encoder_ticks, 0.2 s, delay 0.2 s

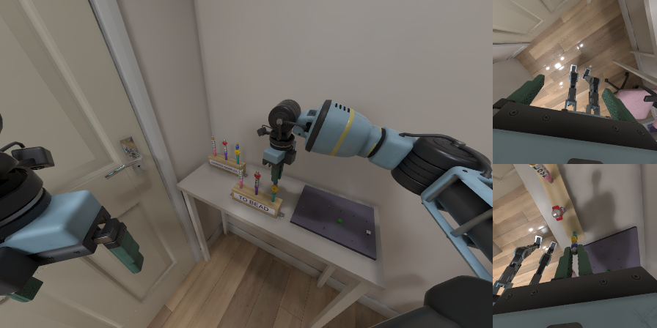R joints 114 38 -81 86 -92 98 -167, 568 -224 979, 0 0 -100, 58 -82 0, 11. L joints 154 44 -99 130 122 -87 83, 329 160 1097, 0 0 -100, 0 -100 0, 110. Torso joints 418. Base. Camera 193 -22 1340, 78 -20 -60, -25 -97 0
3347,2475,1121,3028,1004,3159,148,11,3798,2549,921,3532,3440,1063,2995,110,418,0,0,2048

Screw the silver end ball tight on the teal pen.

3343,2475,1126,3027,1001,3162,349,9,3798,2549,921,3532,3440,1063,2995,110,418,0,0,2048
